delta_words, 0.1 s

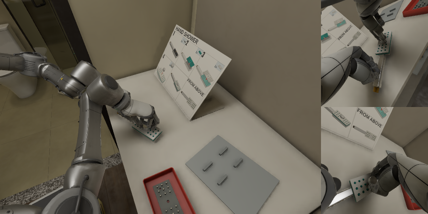R -86 516 417, -1 100 0, 100 1 1, 23, tips 15 31 134, 25 71 135, 6 70 135, -11 46 60. L -192 533 504, 1 100 0, -100 1 4, 0, tips 18 -46 133, 25 -57 134, 7 -58 135, -11 -44 68. Base. Camera 565, -4 71 71, 100 5 0

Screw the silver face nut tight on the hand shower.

R right 1 away 1 ccw 15 open 4t500497500i500503500m500503500r500500500 L left 1 down 8 away 1 tipaway 0t500498500i500501500m500501500r500500500 B500500500
